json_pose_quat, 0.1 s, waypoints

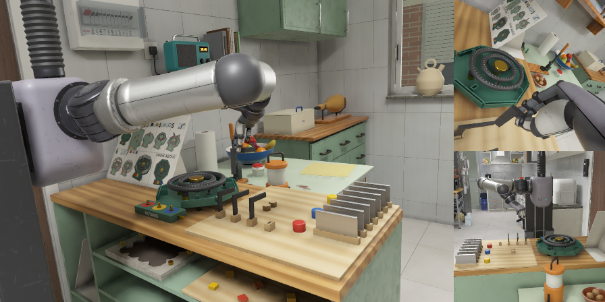R 461 -176 197, -17 15 -97, 70 72 -1, 1, tips 13 32 105, 20 45 106, 5 46 105, -8 35 47. Base. Camera -287 -789 390, 74 65 -20, 65 -76 -8
{"arm": {"position": [0.461, -0.176, 0.197], "rotation": [0.108, -0.373, -0.921, -0.040], "gripper": 0.001, "thumb": [0.013, 0.032, 0.105], "index": [0.020, 0.045, 0.106], "middle": [0.005, 0.046, 0.105], "ring": [-0.008, 0.035, 0.047]}, "base": [0.000, 0.000, 0.000]}

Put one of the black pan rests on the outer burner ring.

{"arm": {"position": [0.470, -0.140, 0.197], "rotation": [0.105, -0.461, -0.879, -0.051], "gripper": 0.000, "thumb": [0.015, 0.047, 0.099], "index": [0.019, 0.038, 0.103], "middle": [0.005, 0.039, 0.102], "ring": [-0.008, 0.035, 0.048]}}
